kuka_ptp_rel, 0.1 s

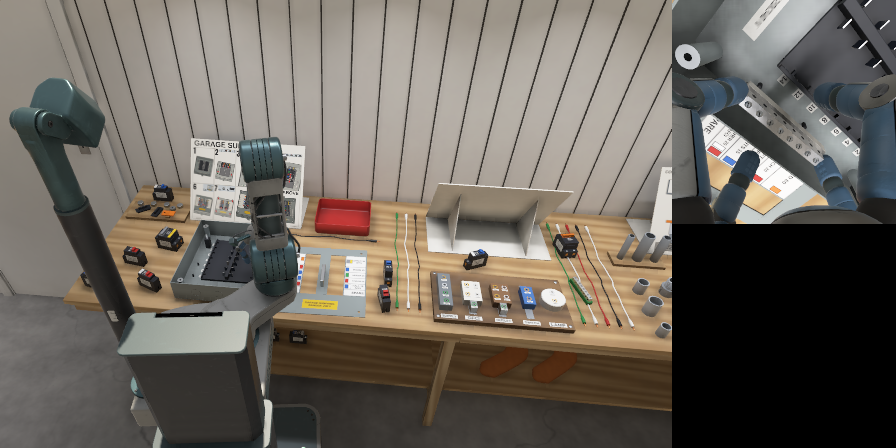R joints 46 -58 4 146 -4 29 21, 398 -54 873, 0 6 -100, 99 -13 0, 92, tips 0 -54 158, 48 0 157, 0 57 158, -47 0 157. Torso joints 593. Base. Camera -675 -241 1939, 76 -3 -65, -3 -100 1

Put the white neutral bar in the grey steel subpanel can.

PTP_REL {A1 0.68, A2 -1.07, A3 1.84, A4 -0.34, A5 0.09, A6 -1.50, A7 0.26}
GRIP(76.1)
